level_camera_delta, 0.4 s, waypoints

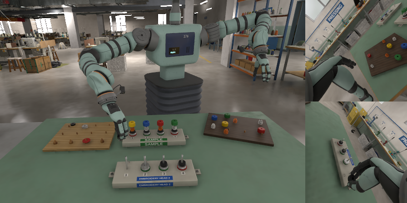R -122 341 548, -1 100 0, 54 1 -84, 15, tips 13 24 104, 21 52 105, 5 52 105. L 521 251 897, 0 100 0, -1 0 100, 81, tips 13 10 103, 18 -89 104, 3 -90 105. Base. Camera 457, -1 37 93, 100 3 0

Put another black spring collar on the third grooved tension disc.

R572512446500503500485t501513496i499494498m500494497 L500500500 B500500500
